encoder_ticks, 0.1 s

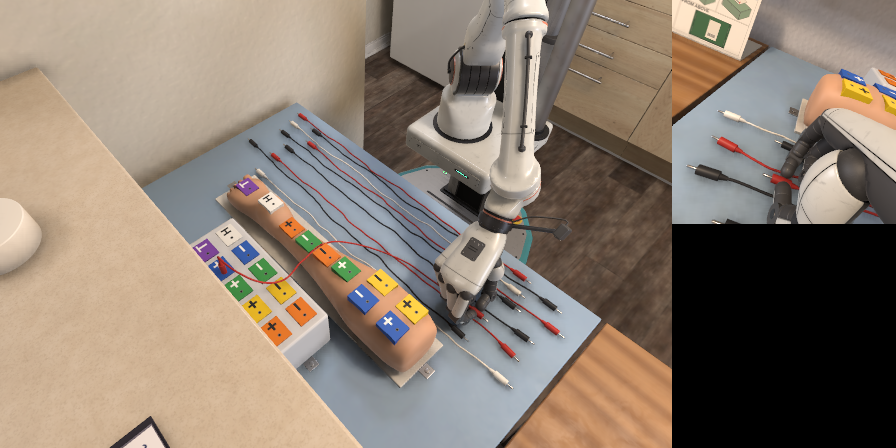R joints -45 17 117 -68 25 101, 531 403 -2, 2 25 -97, 100 -7 1, 0, tips 25 52 153, 26 81 155, 9 61 102, -14 57 91, -30 56 81. Torso joints 362. Base. Camera 1013 553 860, -39 -48 -79, -74 67 -3
1540,2239,3377,1276,2330,3195,0,25,52,153,26,81,155,9,61,102,-14,57,91,-30,56,81,362,0,0,2048

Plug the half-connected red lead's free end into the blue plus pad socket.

1540,2240,3377,1278,2329,3194,0,25,54,152,26,79,155,9,62,97,-14,57,87,-30,57,78,362,0,0,2048
